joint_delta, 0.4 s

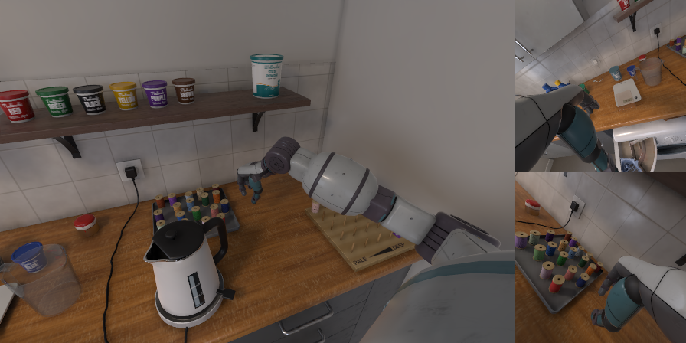R joints 28 60 -12 106 50 -65 20, 675 -477 103, 9 -1 -100, 100 3 9, 18, tips 21 31 153, 23 85 155, 9 55 93. L joints 9 66 34 134 72 -98 29, 447 455 327, 0 0 -100, -100 0 0, 119, tips 21 14 152, 30 -130 154, 6 -130 154. Torso joints 554. Base. Head -39 32. Camera 118 -57 632, 66 -54 -52, -64 -77 0

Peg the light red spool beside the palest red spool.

R625412408425543498351499t500500500i500499500m500500500 L500498502500500500499500 B500500500
